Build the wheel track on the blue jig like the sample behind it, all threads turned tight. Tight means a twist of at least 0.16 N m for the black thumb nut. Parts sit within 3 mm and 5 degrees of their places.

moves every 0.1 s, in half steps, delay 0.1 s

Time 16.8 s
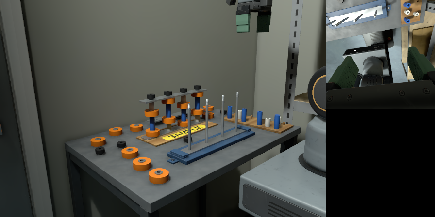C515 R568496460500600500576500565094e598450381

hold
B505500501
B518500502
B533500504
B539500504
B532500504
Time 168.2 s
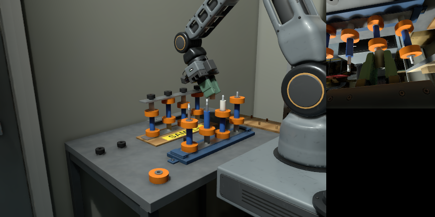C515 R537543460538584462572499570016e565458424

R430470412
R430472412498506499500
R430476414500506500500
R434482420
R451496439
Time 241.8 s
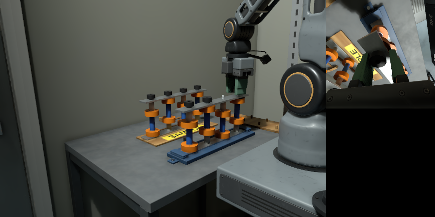C515 R559544465500600500541500409033e586450397

R511500520
R463500499
R435502478
R450500472
R489500480
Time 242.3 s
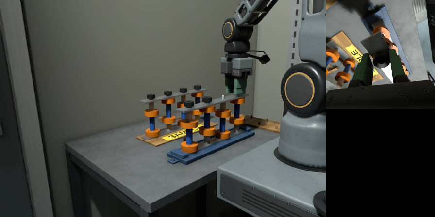C515 R556544465500600500541500409032e585450399

R540500499
R565500522500498500500
R548500527
R511500520
R463500499500500500500
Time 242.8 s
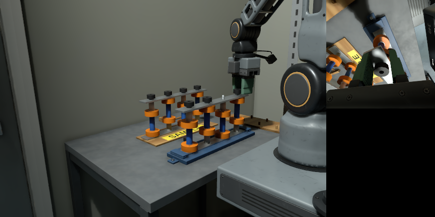C515 R564544468500600500541500409032e586450398

R436500477
R452500473
R489500480
R539500501
R565500522
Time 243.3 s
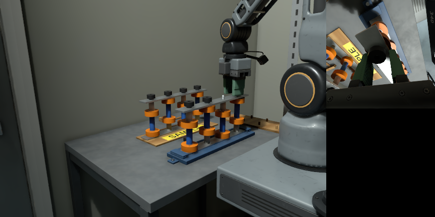C515 R556544463500600500542500409033e586450397

R550500528
R513500521
R463500499501498498500
R436502477
R450500470
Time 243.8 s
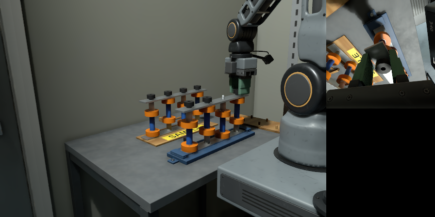C515 R559544466501600500542499409032e585450399

R490500478
R539500501499500502500
R564500523
R550500528
R511500520
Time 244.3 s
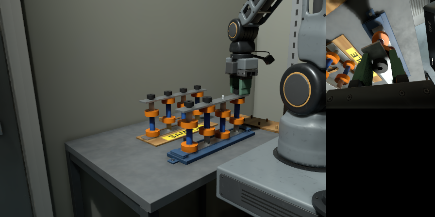C515 R563544467500600500542500409032e586450397

R463500499
R439502480
R467500484502500501500
R511500499
R524500505
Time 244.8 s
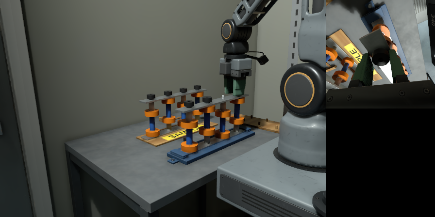C515 R557544465500600500543500410032e585450399

hold
R500500500
hold
hold
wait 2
R485500487
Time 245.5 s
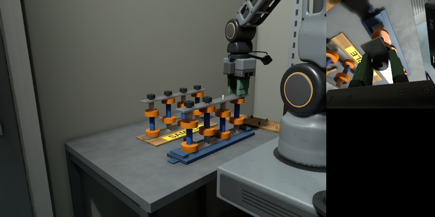C515 R559544465500600500543500409032e586450398

R477500479
R512500495
R553500518
R548500527
R513500521
